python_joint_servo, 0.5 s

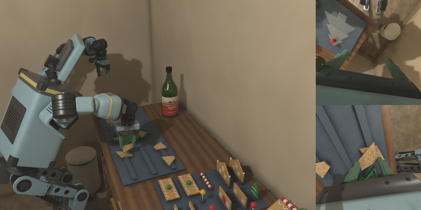R joints 64 132 -43 125 -60 73 118, 264 -513 73, -9 3 -100, -91 41 9, 53. L joints 157 13 -90 82 -58 101 -107, 467 20 246, 0 0 -100, 0 100 0, 110. Torso joints 320. Base. Camera -364 -1526 855, 57 69 -43, 76 -65 -3
right.servo_j([1.120, 2.297, -0.743, 2.188, -1.045, 1.280, 2.055])
right.gripper.move(0.053)
left.servo_j([2.738, 0.225, -1.574, 1.435, -1.008, 1.766, -1.874])
left.gripper.move(0.110)
torso.move(0.320)
base.move(0.000, 0.000, 0.000)

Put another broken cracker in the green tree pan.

right.servo_j([0.684, 2.122, -0.209, 2.216, -1.009, 1.339, 2.359])
right.gripper.move(0.050)
left.servo_j([2.738, 0.225, -1.574, 1.437, -1.007, 1.765, -1.873])
